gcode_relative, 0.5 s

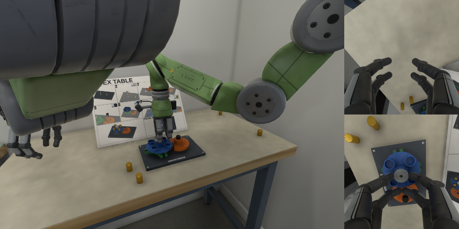R 437 -43 887, 0 0 -100, 94 -35 0, 29, tips 18 -23 146, 18 22 147, -18 8 143, -18 -8 143. L 542 322 922, 0 0 -100, 74 -67 0, 43, tips 18 30 146, 18 -30 146, -18 -30 146, -18 30 146. Base. Camera -24 217 1183, 78 -51 -37, -56 -83 -3

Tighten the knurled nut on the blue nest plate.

T1 G91 G1 X10.3 Y0.1 Z-0.6 A-0.1 B0.1 C34.7 S38.7
T1 M100 (thumb) 0.0 -4.1 0.2
T1 M100 (index) 0.0 5.9 0.3
T1 M100 (middle) 0.0 15.2 2.7
T1 M100 (ring) 0.0 -14.7 2.7
T2 G91 G1 X0.0 Y0.0 Z0.0 A0.0 B0.0 C0.0 S43.9
